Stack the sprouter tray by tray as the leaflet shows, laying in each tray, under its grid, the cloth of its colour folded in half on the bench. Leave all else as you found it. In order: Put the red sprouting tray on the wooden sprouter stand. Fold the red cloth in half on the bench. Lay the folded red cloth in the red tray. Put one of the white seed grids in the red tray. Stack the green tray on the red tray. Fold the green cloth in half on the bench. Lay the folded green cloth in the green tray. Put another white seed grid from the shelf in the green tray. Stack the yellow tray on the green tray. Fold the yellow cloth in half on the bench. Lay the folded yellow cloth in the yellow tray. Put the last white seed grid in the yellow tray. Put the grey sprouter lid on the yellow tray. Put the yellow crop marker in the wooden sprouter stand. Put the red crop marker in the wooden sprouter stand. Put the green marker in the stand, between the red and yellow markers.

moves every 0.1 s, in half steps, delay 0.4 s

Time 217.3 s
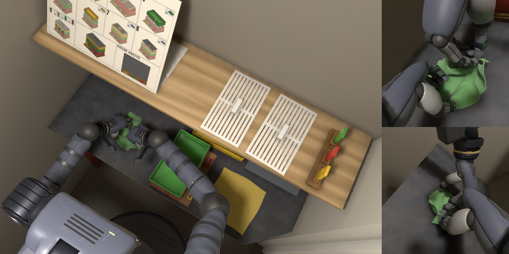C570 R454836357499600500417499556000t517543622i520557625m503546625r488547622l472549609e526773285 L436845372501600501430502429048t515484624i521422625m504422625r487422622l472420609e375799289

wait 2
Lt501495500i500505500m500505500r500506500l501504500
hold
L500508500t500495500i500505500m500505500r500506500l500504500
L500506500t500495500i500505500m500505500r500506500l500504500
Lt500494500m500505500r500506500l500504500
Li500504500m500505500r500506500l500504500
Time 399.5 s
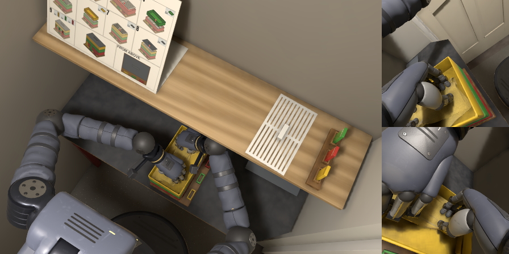C570 R503816346501600500416500554014t515532625i521561626m504562625r487562621l472564609e546782261 L490816319502600498414503551014t515468625i521439625m504439625r487438621l472436609e392765351

hold
Rt500496500i500504500m500504500r500504500l500504500 Lt500504499i500496500m500496500r500496500l500496500
R502502499t500486499i500515499m500512500r500511500l500511500 Lt500514499i500487500m500486500r500489500l500489500
Rt500478499i500523499m500515500r500514500l500515501 Lt500515499i500485500m500484500l500489500
Rt500477499i500523499m500516500r500512500l500513500 L502502499t500514499i500486499m500486499r500492500l500492500
Rt500481499i500517499m500513500r500508500l500508500 L502502499t500509500i500493500m500494500
R500502500t500497500i500509499m500509500 L500502500i500501500m500502500
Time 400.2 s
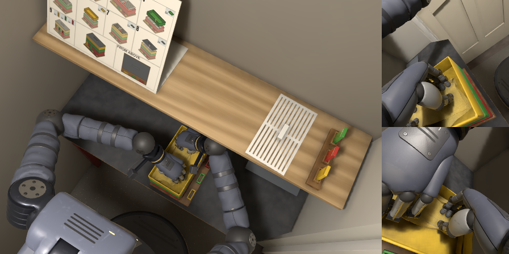C570 R503816346500600500416500554014t515532625i521561625m504562625r487562621l472564609e546782261 L490816319502600498414503551015t515468625i521438625m504439625r487438621l472436609e392765351

Rt500505501i500502500m500506500 Lt500496501i500502501m500501501r500501500l500501500
Rt500508501i500493501 Lt500489500i500504500m500502500
R500502500i500491501m500502500 Lt500497501m500503500r501500500l500499500
R500504500i500492501m500501500 L500504500t500498500m500502500r500503500l500503500
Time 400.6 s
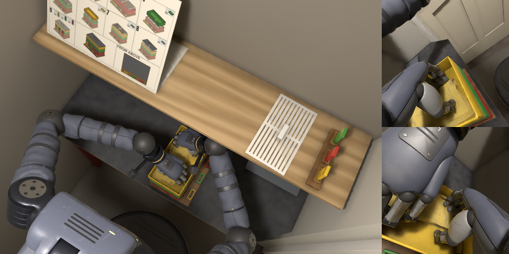C570 R503816345500600500416500554058t515509623i521585624m504579625r487577622l472580609e546782261 L490816318502600499414502551046t515483623i521422625m504422625r487427622l472425609e392766351

R500504500500500500500i500494501m500500501 Lt501495500i500504500m500503500r500504500l500504500
R500502500m500499501 L500502500500500500500t501491498i500506499m500503499
Ri500495500 Lt501492499l500503500
Rm500499500 Lt501496500m500503500r500503500l500503500
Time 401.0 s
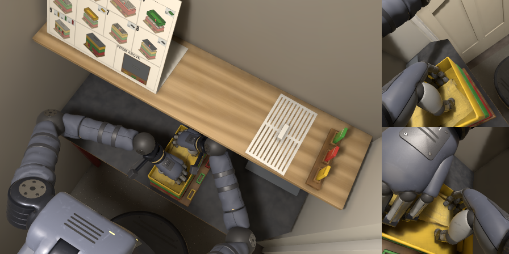C570 R503816345500600500416500554054t515514624i521583625m504582625r487579622l472581609e546783261 L490816319502600499414502551037t515477624i521426625m504425625r487428622l472425609e392766351

Rm500499500 Lt500501501l500503500
R502504499m500499500 Lt500503501i500500501r500503500
Rm500499500 Lm500501500r500502500l500502500
Rm500498500 L502502499r500502500l500502500
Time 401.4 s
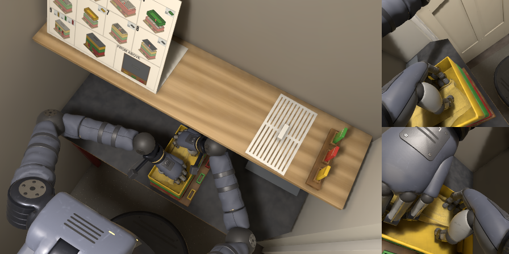C570 R503816345500600501416499554050t515515624i521579626m504581625r487579622l472581609e546783260 L490816319502600499414502551027t515471623i521431624m504429624r487431621l472429609e392766351

R503504498i501499500 Li500501500m500501500r500502500l500502500
Ri501500500 L502502499
L502502499
R503502498 L502502499l500501500
R503504498i500501501 L502502499
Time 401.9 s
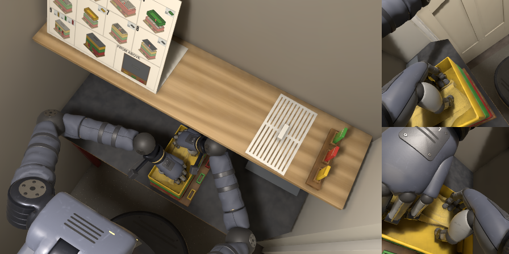C570 R503816345500600501416499554048t515515624i521577625m504579625r487579622l472581609e546783260 L490816318502600499414502551027t515473624i521432625m504431625r487435622l472433609e392766351

L503502498t500501500
hold
R503504498 L502504499
L502504499
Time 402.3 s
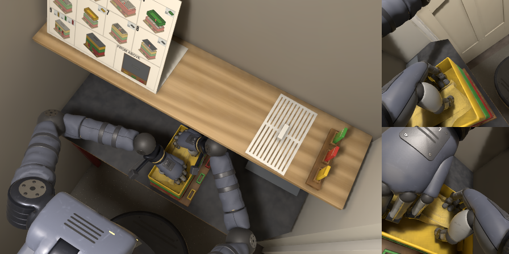C570 R503816345500600501416500554048t515515624i522578625m504579625r487579622l472581609e547783260 L490816318502600499414502551027t515473624i521432625m504431625r487436621l472434609e393766351

Ri499500500
hold
hold
R503496501500500500500i500500499 L500494500
